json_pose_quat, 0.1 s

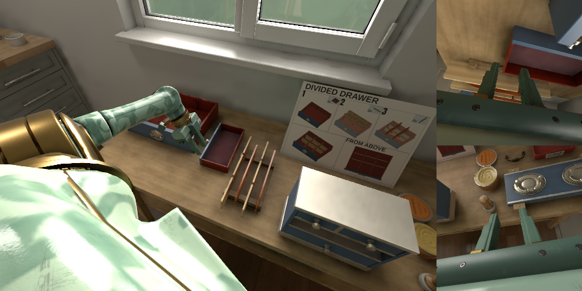R 510 -415 210, 66 33 -68, 44 -90 0, 32. L 394 461 108, 21 -42 -88, 90 44 1, 32. Base. Head 47 48. Camera 108 58 667, 45 49 -74, 73 -68 0
{"right": {"position": [0.510, -0.415, 0.210], "rotation": [0.091, -0.892, -0.208, -0.390], "gripper": 0.032}, "left": {"position": [0.394, 0.461, 0.108], "rotation": [0.207, 0.512, 0.824, -0.126], "gripper": 0.032}, "base": [0.000, 0.000, 0.000], "head": [0.823, 0.840]}

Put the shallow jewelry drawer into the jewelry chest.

{"left": {"position": [0.394, 0.460, 0.102]}, "head": [0.821, 0.840]}
